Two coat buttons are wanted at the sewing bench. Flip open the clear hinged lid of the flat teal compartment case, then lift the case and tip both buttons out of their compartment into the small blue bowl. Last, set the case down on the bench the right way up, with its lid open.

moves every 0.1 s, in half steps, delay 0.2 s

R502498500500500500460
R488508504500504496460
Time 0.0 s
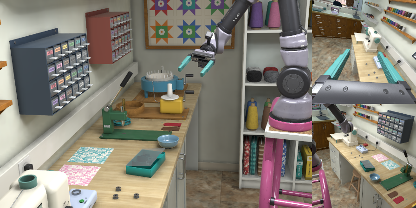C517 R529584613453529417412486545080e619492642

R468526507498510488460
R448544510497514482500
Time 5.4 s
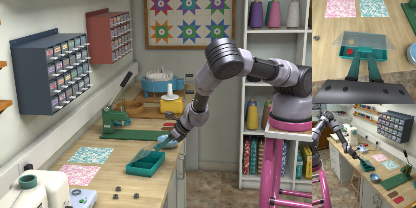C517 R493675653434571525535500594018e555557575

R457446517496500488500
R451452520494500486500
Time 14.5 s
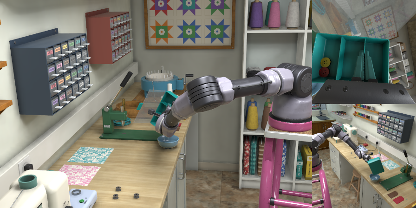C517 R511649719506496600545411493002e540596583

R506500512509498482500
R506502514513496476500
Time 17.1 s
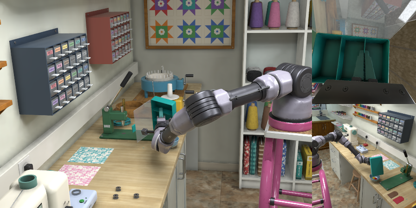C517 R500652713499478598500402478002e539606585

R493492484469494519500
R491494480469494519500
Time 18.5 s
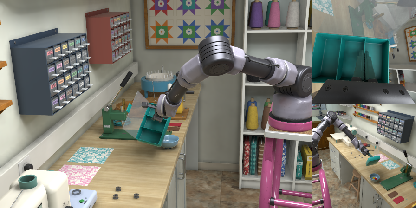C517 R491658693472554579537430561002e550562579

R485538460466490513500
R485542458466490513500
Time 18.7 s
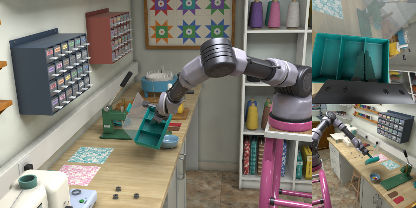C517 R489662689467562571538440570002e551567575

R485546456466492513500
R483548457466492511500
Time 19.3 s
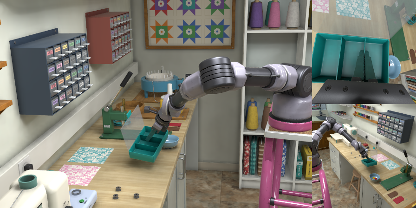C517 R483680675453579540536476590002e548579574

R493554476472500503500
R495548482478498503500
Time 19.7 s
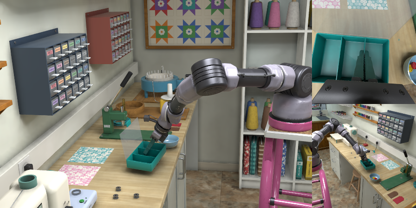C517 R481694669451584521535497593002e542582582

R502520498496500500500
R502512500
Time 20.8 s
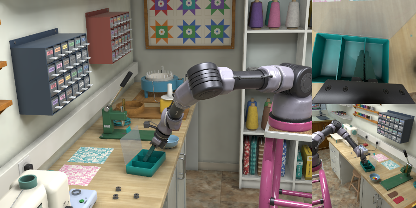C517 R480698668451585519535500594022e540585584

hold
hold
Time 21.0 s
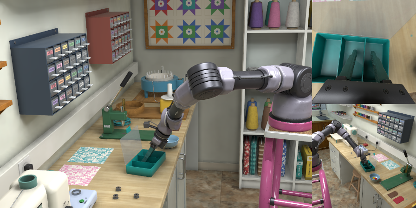C517 R480698668451585519535500594040e540585584

R504490502
R506478500
R510464498e508476492
R512454498
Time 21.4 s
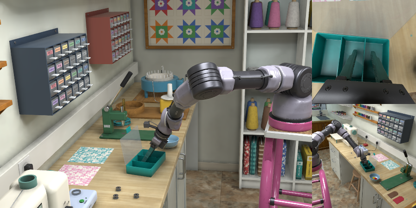C517 R481697668451585519535500594040e540583584

R518446495
R524438493
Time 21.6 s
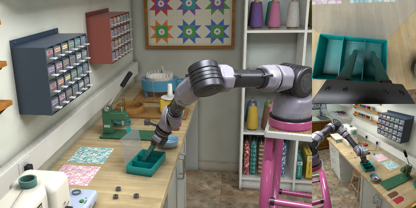C517 R482693668451585519535500594040e542580583

R528432489
R532430489
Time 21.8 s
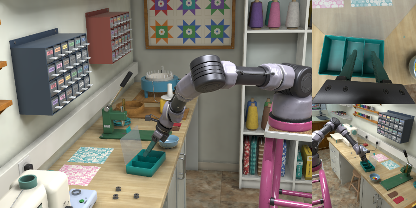C517 R484687667451585519535500594040e544573582

R534434491
R528442491
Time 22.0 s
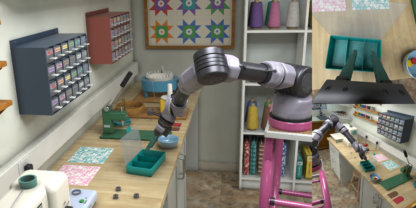C517 R487680665451585519535500594040e547566581

R520460493
R510480498
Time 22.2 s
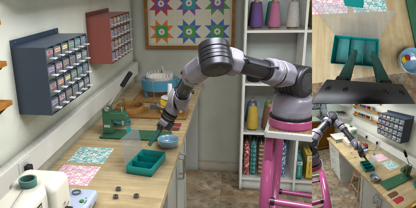C517 R490673664451585519535500594040e550559580

hold
hold
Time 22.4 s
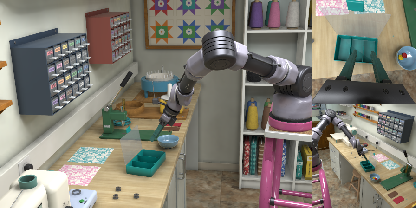C517 R492669664451585519535500594040e552557580

hold
hold
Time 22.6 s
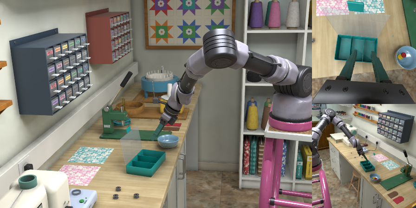C517 R492669664451585519535500594040e552557580

hold
hold
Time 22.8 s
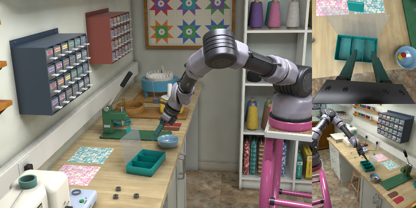C517 R492669664451585519535500594040e552557580

hold
hold
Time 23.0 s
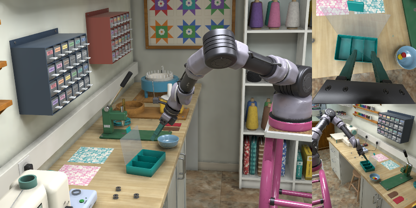C517 R492669664451585519535500594040e552557580

hold
hold
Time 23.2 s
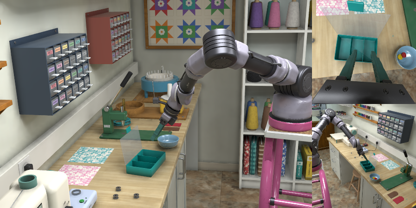C517 R492669664451585519535500594040e552557580

done
